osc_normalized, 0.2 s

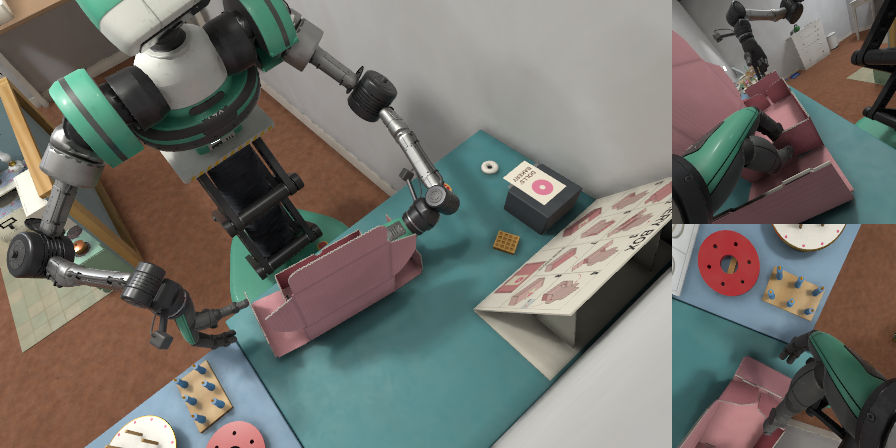R 469 -238 849, 28 70 -66, -9 -67 -74, 86, tips 9 -23 118, 21 78 126, 4 78 125, -10 41 65, -21 39 60. L 497 101 776, -22 -30 -93, 16 93 -34, 0, tips 19 -42 122, 25 -52 126, 6 -53 126, -10 -42 56, -22 -42 50. Camera 921 -144 1633, -53 23 -82, 60 78 -17

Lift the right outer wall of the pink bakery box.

[0.014, 0.097, -0.214, -0.092, 0.086, 0.073, -0.79, 0.000, 0.000, 0.000, 0.000, 0.000, 0.000, 0.000, 0.000, 0.000, 0.000, 0.000, 0.000, 0.000, 0.000, 0.000, -0.001, 0.002, -0.018, 0.000, 0.000, 0.000, 1.00, 0.000, 0.000, 0.000, 0.000, 0.000, 0.000, 0.000, 0.000, 0.000, 0.000, 0.000, 0.000, 0.000, 0.000, 0.000]
